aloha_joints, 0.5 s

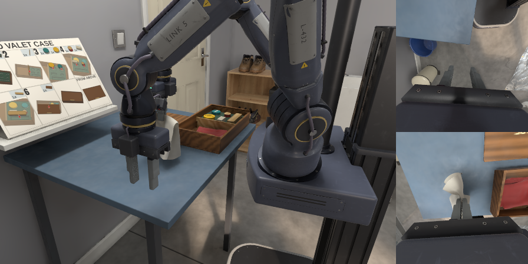R joints -31 49 8 80 -25 65 60, 462 71 169, 1 0 -100, -16 -99 0, 2. L joints 27 12 2 113 -25 49 -107, 358 384 142, 0 0 -100, -99 14 0, 40. Torso joints 538. Base. Camera 106 796 451, 28 -88 -39, -95 -31 1
[0.467, 0.208, 0.040, 1.967, -0.436, 0.863, -1.875, 0.36, -0.549, 0.862, 0.146, 1.400, -0.431, 1.138, 1.048, 0.02, 0.538, 0.000, 0.000, 0.000]

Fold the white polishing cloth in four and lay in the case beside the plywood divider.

[0.466, 0.210, 0.040, 1.966, -0.437, 0.863, -1.874, 0.36, -0.427, 0.568, 0.141, 1.837, -0.453, 0.983, 1.013, 0.01, 0.538, 0.000, 0.000, 0.000]
